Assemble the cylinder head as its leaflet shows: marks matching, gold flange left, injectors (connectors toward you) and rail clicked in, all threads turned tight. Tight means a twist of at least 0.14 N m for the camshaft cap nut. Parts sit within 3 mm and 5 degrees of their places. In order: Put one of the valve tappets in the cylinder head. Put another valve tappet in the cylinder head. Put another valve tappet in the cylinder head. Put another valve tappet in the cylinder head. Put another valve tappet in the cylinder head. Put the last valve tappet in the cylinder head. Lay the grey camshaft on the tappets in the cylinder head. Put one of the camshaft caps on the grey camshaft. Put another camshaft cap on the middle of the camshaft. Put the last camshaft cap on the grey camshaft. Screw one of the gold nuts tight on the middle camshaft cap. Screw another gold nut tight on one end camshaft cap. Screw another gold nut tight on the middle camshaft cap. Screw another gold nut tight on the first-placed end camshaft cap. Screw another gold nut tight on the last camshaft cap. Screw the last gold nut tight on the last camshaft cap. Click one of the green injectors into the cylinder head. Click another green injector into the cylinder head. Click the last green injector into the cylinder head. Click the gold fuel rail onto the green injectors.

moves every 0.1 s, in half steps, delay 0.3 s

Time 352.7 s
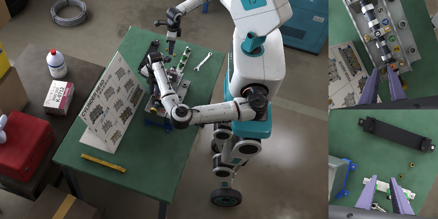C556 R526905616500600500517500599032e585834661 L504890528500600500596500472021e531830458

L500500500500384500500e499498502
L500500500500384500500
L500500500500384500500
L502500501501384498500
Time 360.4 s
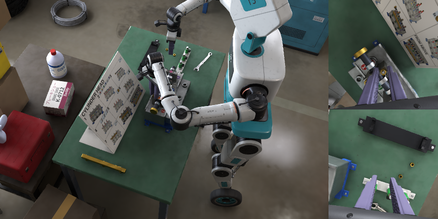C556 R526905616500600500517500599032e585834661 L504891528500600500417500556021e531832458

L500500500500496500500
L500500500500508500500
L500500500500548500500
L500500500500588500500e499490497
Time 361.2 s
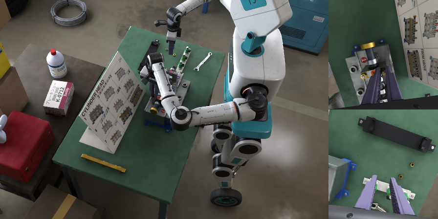C556 R526905616501600500517500599032e585835662 L503891528500600500426500567012e531832458

L502500501500612500500e500494500
L502500501500612500500
L502500501500612500500
L501500498500612500500e499496502
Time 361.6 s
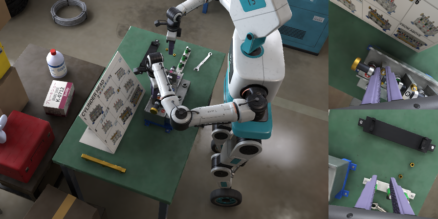C556 R526905616500600500517500599032e585835661 L503891528500600500490500600012e531831458

L501500498500610500500
L501500498500610500500
L501500498500612500500
L501500498500612500500e498492499
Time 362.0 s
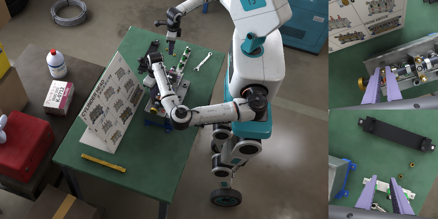C556 R526905616500600500517500599032e585834661 L503891528500600500568500573012e531831458

Re498504499 L501500498500610500500
L501500498500610500500
L501500498499612502500
L499500497499612502500
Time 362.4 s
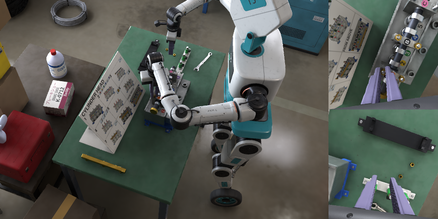C556 R526905616500600500516500599032e585836662 L504891528500600500600500498012e530829458

L499500497500612500500
L499500497500610500500
L498500499500610500500e499496502
L498500499500604500500
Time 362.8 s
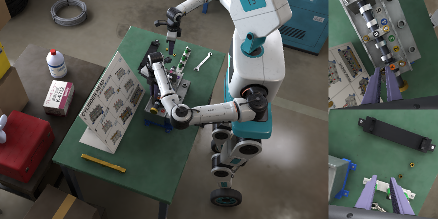C556 R526905616500600500517500599032e585835661 L504891528500600500565500424012e530830458

L498500499500566500500
hold
L500500500499506502500
hold
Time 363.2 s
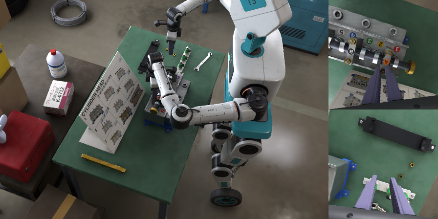C556 R526905616500600500517500599032e585835661 L504891528500600500495500400012e530829458

hold
L500500500500538500500
L500500500500566500500
L500500500500550500500
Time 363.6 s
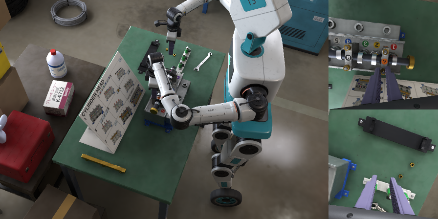C556 R526905616500600500517500599032e585835661 L504891528500600500491500400012e530829458

hold
hold
hold
L500500500500502500510
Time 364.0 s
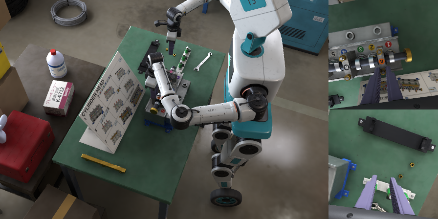C556 R526905616500600500517500599032e585835662 L504891528500600500461500408014e531830458

hold
hold
hold
hold
hold
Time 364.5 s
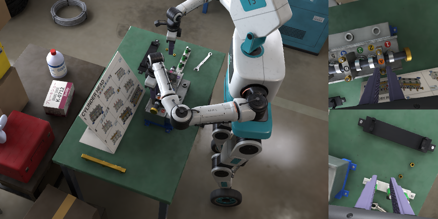C556 R526905616500600500517500599032e585835661 L504891528500600500460500408024e530830458

R501504503500502500500 L500492500
R505512510500504500500 L500480500e498480499
R510526525500510500500 L499472497500492500500e498482499
R515542540500516500500 L498472493500478500500e499488497
R520556550500520500500 L496478483500458500500e502486490
R522566555500522500500 L489486466500438500500
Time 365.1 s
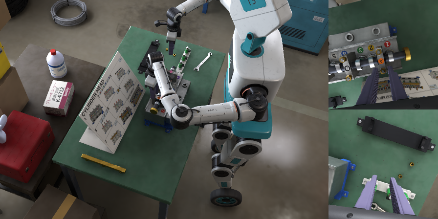C556 R527907617500600500519500598032e587835662 L503888528499600500460500408024e530827458

R520564548500520500500 L486496448500424500521
R513556535500514500500 L481504433500418500500
R507544520502508501500 L477514425501418498500
R503530510 L477520421501420498500
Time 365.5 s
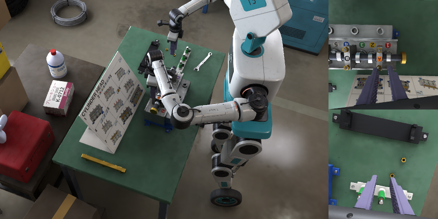C556 R531920629501600500534500594032e595837665 L502884522499600500496500400024e532825452

R499518502 L476522416498424499500
L475522414498426499500e522502446
L475524414500428500500
L473526413500428500500
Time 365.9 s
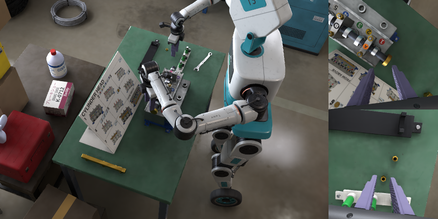C556 R532928632501600501538499592032e596839665 L497887506500600500555500416045e536828440

L475526414498428499500
L475528414498430499500
L474528415499430502500
L475528414499428502500
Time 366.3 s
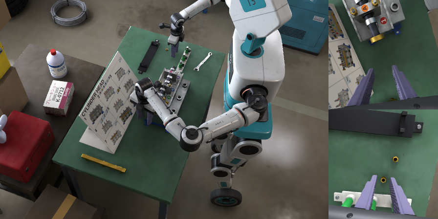C556 R532929632501600501538499592032e596839665 L491893486500600500591500458045e541830429

L476526416500426500500e521502474
L475526420500424500500
L477524425498422499500
L481522433498420499500
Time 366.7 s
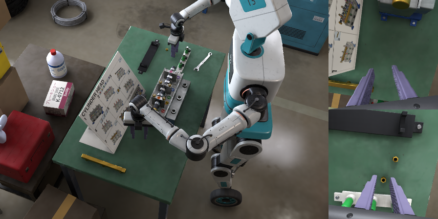C556 R532929632501600501538499592032e596839665 L486899468500600500599500511045e547832422

L484518447499426502500
L489512462499436502500
L492506476500452500500
L496504488500468500500
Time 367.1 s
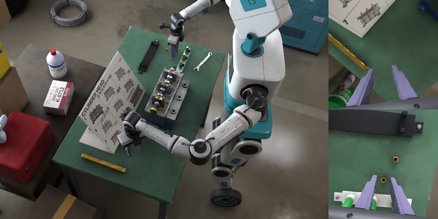C556 R532929632501600501538499592032e596839665 L481904452501600500576499565045e549834420

L499502497500482500500
L500500500
hold
hold
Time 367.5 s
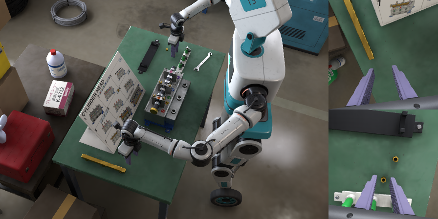C556 R532929632501600501538499592032e596839665 L480905447501600500551499586045e549835419

R502506501497506501500
R502512501497510501500
R502512501500508500500
R501508498
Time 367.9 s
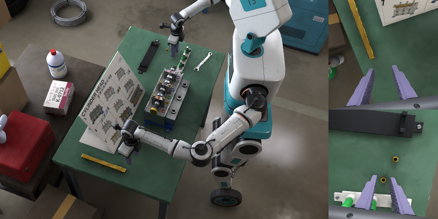C556 R532929632500600500540500592032e596839665 L480905447501600501550499587045e549835419

R500506500
R500506500
hold
hold
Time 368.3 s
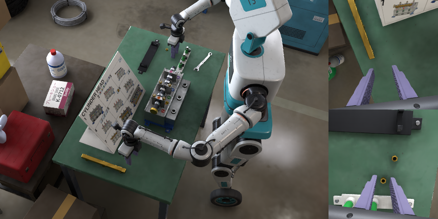C556 R532931632500600500543500590032e596839665 L480905448501600500550499587045e549835419

R500500500500500500468
hold
hold
hold
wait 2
